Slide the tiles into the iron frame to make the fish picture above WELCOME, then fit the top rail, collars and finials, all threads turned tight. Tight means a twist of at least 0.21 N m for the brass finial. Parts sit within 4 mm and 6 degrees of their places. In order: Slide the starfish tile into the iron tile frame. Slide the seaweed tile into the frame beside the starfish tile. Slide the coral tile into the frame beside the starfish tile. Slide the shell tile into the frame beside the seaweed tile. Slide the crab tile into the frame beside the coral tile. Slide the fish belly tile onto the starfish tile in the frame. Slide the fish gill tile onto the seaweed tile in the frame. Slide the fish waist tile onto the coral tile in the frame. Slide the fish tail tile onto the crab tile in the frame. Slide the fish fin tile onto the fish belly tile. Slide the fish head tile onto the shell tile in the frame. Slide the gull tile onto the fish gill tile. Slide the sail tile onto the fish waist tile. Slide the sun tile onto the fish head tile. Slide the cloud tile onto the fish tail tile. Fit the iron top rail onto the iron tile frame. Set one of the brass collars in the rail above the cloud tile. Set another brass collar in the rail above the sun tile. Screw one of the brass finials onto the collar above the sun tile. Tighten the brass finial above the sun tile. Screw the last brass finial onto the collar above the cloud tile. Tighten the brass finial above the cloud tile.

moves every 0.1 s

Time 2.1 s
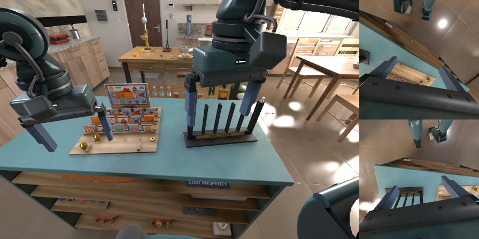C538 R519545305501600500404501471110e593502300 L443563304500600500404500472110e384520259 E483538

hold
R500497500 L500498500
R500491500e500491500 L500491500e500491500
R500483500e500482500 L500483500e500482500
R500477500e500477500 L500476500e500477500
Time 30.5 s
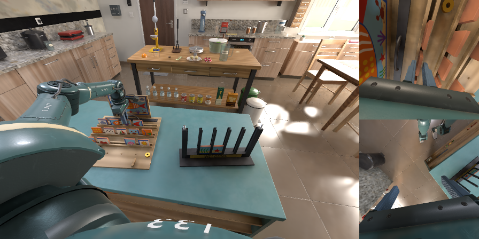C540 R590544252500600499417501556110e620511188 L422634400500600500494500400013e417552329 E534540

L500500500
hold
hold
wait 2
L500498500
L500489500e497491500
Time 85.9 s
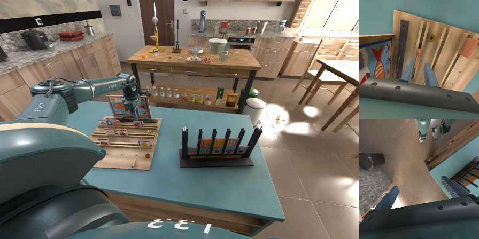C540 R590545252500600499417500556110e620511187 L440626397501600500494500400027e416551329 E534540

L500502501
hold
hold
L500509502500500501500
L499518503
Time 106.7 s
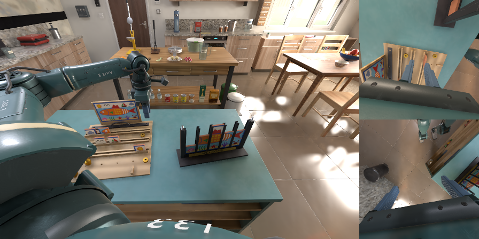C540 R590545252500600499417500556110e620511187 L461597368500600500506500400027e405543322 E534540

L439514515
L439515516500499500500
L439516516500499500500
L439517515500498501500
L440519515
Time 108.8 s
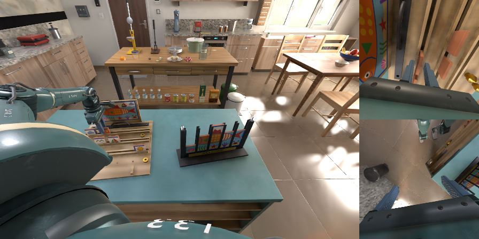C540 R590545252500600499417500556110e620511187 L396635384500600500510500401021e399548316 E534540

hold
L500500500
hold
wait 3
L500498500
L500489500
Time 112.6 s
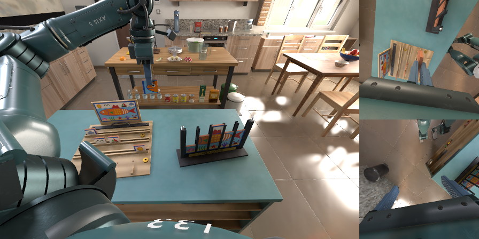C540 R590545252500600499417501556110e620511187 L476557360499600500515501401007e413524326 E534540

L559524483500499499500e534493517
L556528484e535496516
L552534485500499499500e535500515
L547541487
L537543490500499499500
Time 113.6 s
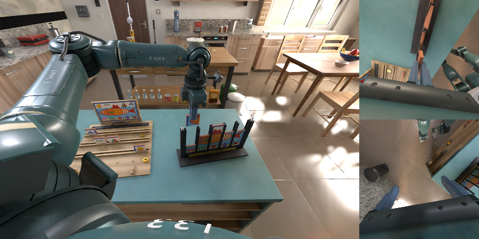C540 R590545252500600499417501556110e620511187 L511586350500600500518500402007e437527337 E534540

hold
L499504499
L498508497
L498510498
L499510499500499500500
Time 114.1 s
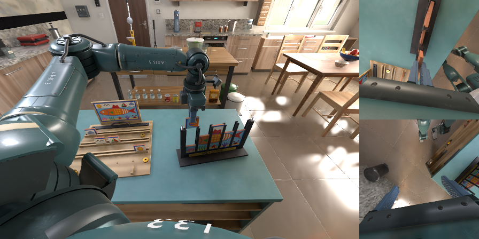C540 R590545252500600499417500556110e620511187 L510589349500600500518500402007e437528337 E534540

L500513500
L500516500
L500523500
L500530500e504509502
L500535501e504509502
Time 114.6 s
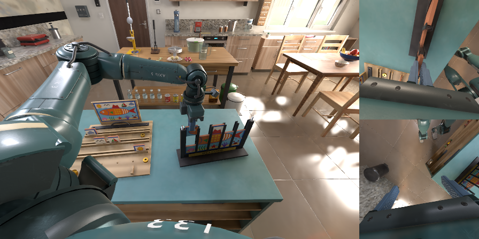C540 R590545252500600499417500556110e620511187 L510601349500600500518500402007e437532337 E534540

L500535501
L500532500
L500528500
L500517500
hold
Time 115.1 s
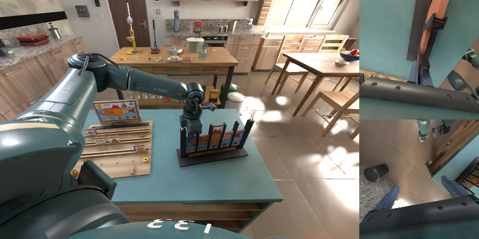C540 R590545252500600499417501556110e620511187 L510615349500600500518500402007e440537338 E534540

hold
hold
hold
L500500500500500500520
hold
hold
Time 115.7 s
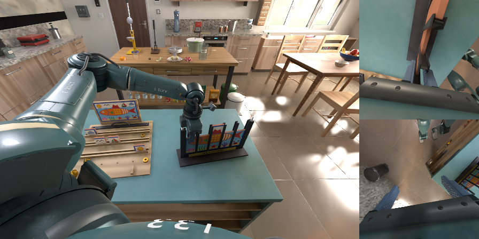C540 R590545252500600499417500556110e620511187 L510615349500600500518500402026e440537338 E534540

hold
L500497500
L500483500
L499467500
L497452500
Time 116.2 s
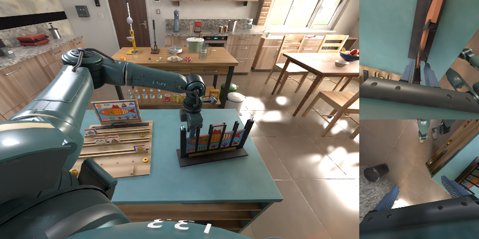C540 R590545252500600499417500556110e620511187 L510605349500600500518500402027e438535338 E534540

L490445501
L471454505500501500500
L450469508499502501500e454492483
L439483510
L436490510
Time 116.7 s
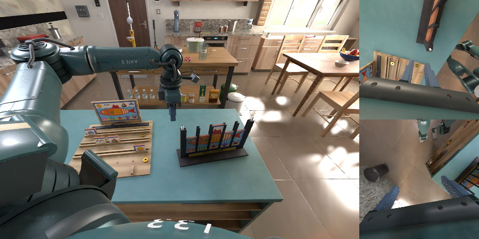C540 R590545252500600499417500556110e621511187 L489587353500600500517500401027e420529331 E534540

L435496510500501500500
L435499510500502500500
L435502510
L435504510500501501500
L436508510500501501500
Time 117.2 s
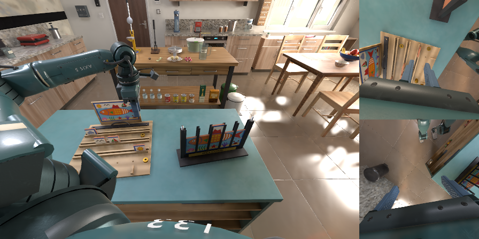C540 R590545252500600499417500556110e620511187 L454587358500600500514500401027e397538314 E534540

L436511510500501501500
L437514510500501501500
L438517510500501501500e485513474
L440522510500501501500e488512478
L442526510500501500500e491509482
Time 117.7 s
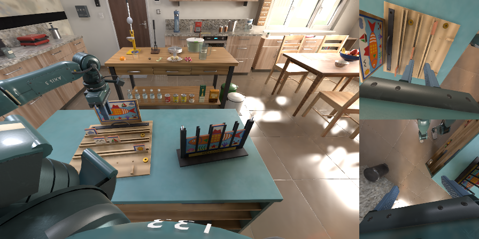C540 R590545252500600499417500556110e620511187 L421596363500600500512500401027e386546299 E534540

L445533508500501501500e493506485
L450539508500502501500e496505490
L459547507
L469550506
L482545503
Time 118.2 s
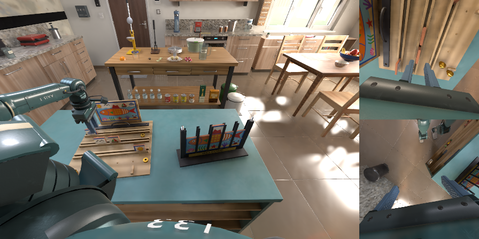C540 R590545252500600499417500556110e621511187 L399620367499600499511499401027e385547295 E534540

L492534502
L499519501
hold
L501500500
hold
L500501500
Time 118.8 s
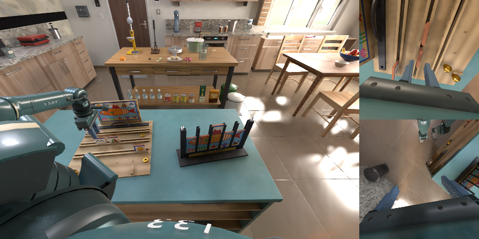C540 R590545252500600499417500556110e620511187 L398627367499600500511500401027e386546298 E534540

L501509500
L502517500501500499500
L502520501
L500518501500500500473
L500511500e503495508
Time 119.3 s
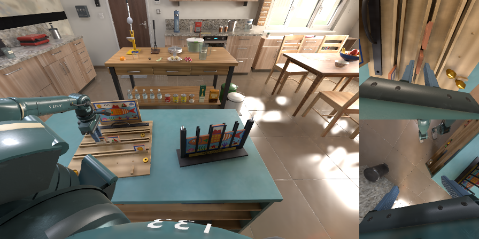C540 R590545252500600499417500556110e620511187 L398634367500600500511500401021e388545301 E534540

hold
hold
hold
hold
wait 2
L500498500
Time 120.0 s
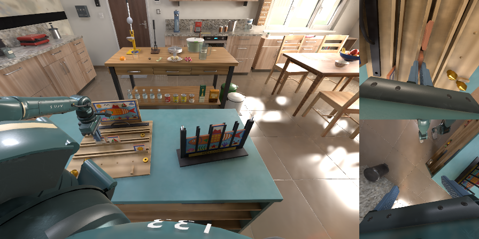C540 R590545252500600499417500556110e620511187 L398635367500600500511500401007e388544302 E534540

L500489500
L500477500
L501463500
L505453499
L520451497
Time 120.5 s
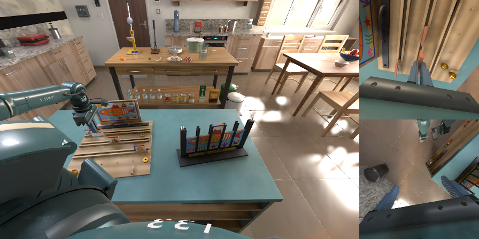C540 R590545252500600499417501556110e620511187 L400618367500600501511501401007e385545296 E534540

L538454495500499500500
L551461494
L557469493500499500500
L561475492
L563478492499499499500
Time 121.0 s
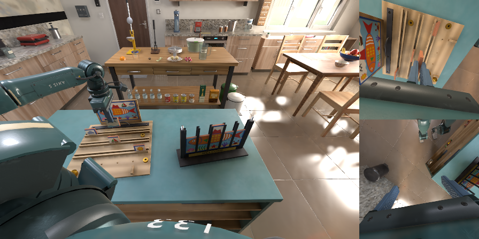C540 R590545252500600499417501556110e620511187 L426601364499600501512501401007e386543299 E534540

L564480492499498499500
L564482493
L564484493500499500500
Re500500500 L564485492e529488534
L565486492500499499500e534485534
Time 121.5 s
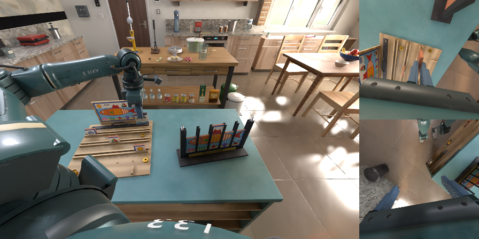C540 R590545252500600499417501556110e620511187 L463591359499600500514500401007e399539316 E534540

L565486493e539483533
L565489491500499500500e544486532
L566489492500499500500e549486530
L565491492500499499500
L565492492500499499500
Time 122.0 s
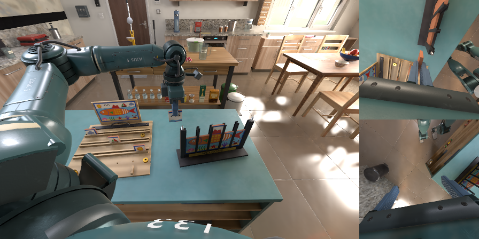C540 R590545252500600499417501556110e620511187 L498585355500600500516500401007e423531333 E534540

L565495491500499499500
L563498492500499499500
L551503494
L535507495500499500500
L517505498
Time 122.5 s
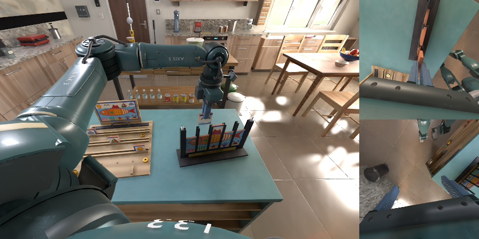C540 R590545252500600499417501556110e620511187 L523586351499600500518500402007e449529339 E534540

L505501500
hold
hold
L499504501
L499507502
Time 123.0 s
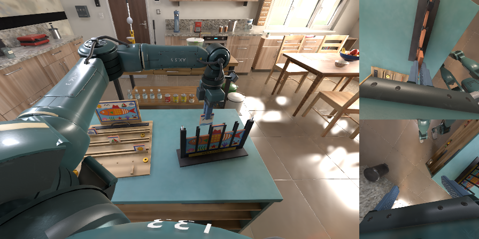C540 R590545252500600499417500556110e620511187 L524587351500600500518500402007e450530339 E534540

L499509502
L499509501e499501500
L499510500e499501500
L500511500e498503500
L500518500e501508501
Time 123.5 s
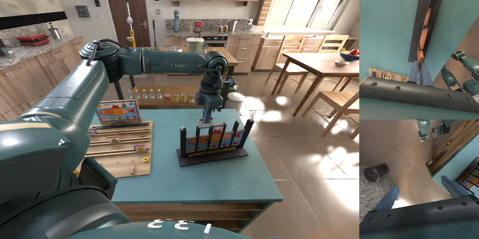C540 R590545252500600499417500556110e620511187 L524592352500600500518500402007e450531339 E534540

L500524501e501509501
L500526501
L500522500
L500514500
L500505500
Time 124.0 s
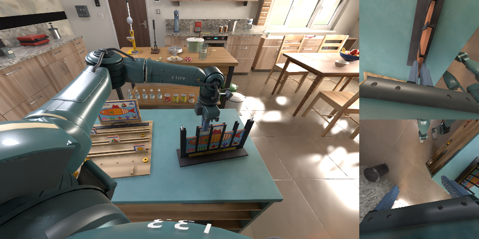C540 R590545252500600499417500556110e620511187 L524603352500600500518500402007e451536340 E534540

hold
hold
L500500500500500500520
hold
hold
hold
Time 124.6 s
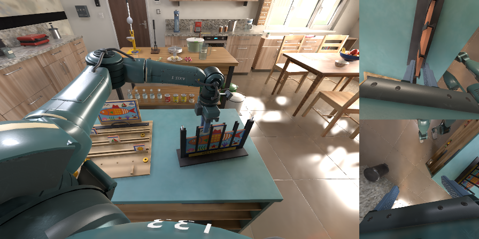C540 R590545252500600499417500556110e620511187 L524603352500600500518500402026e451536340 E534540

hold
hold
L500492500
L499477500
L486469502
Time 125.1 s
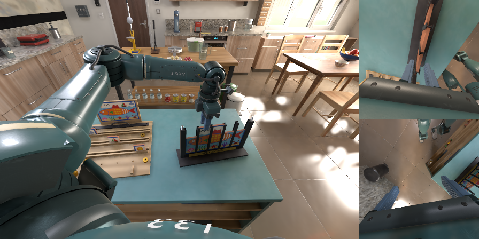C540 R590545252500600499417501556110e620511187 L524599352500600500518500402027e451534340 E534540

L465472505500501500500
L447482508500502500500
L440491510
L439496510500501500500
L439500510500501500500
